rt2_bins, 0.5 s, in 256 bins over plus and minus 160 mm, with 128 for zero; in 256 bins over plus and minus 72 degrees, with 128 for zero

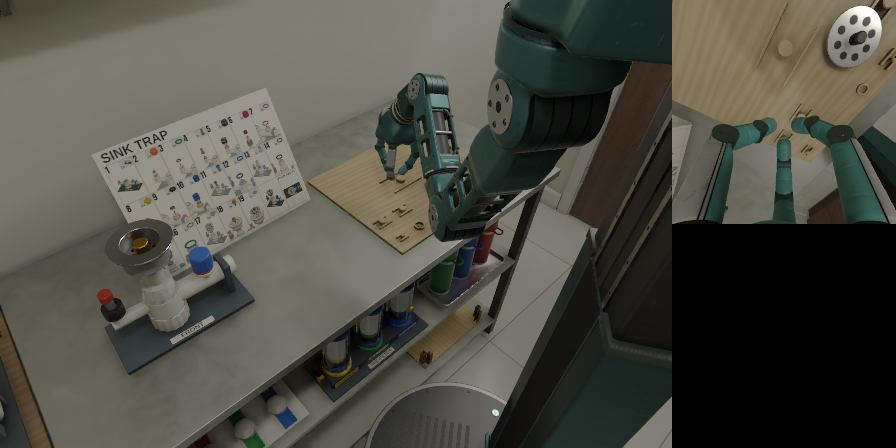R 299 -387 112, 0 1 -100, -84 55 0, 21, tips 0 -19 153, 16 10 153, -16 9 152. Base. Camera 171 529 783, 21 -70 -68, -96 -27 -2

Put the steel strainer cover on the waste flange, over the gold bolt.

0 65 70 101 127 128 104 218 128 128 128 128 128 128 128 128 128 128 128 128
